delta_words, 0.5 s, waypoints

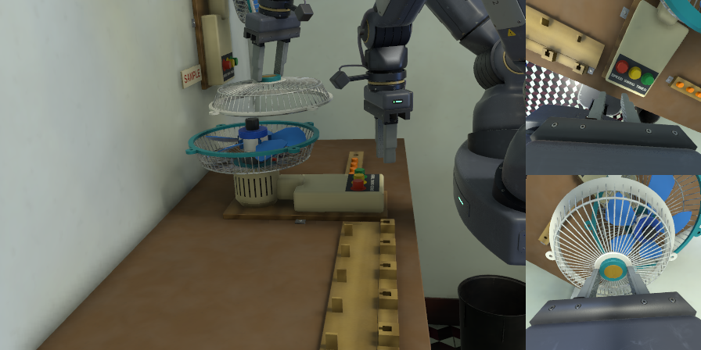R 0 144 1106, -17 96 21, -75 1 -66, 49. L 205 286 938, -1 100 0, -13 0 99, 28. Base. Camera 407, -2 31 95, 100 8 0

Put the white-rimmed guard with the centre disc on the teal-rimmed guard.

R left 38 down 24 near 80 cw 2 tipleft 1 close 6 L near 1 B500500500
